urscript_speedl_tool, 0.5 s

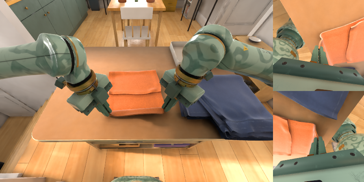R 106 333 185, -21 97 -15, 56 0 -83, 3. L -101 333 167, 23 97 -11, 47 -2 88, 4. Base. Head 0 53. Camera 405, 0 80 61, 100 0 0

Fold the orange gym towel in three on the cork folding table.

speedl(in_tool([0.026, -0.076, -0.080, 0.00, -0.07, 0.52]), a=5) # right
rq_move(241) # right
speedl(in_tool([0.032, 0.076, -0.080, 0.01, -0.06, -0.51]), a=5) # left
rq_move(240) # left
set_base([0.000, 0.000, 0.000])
set_head([0.00, 0.00])
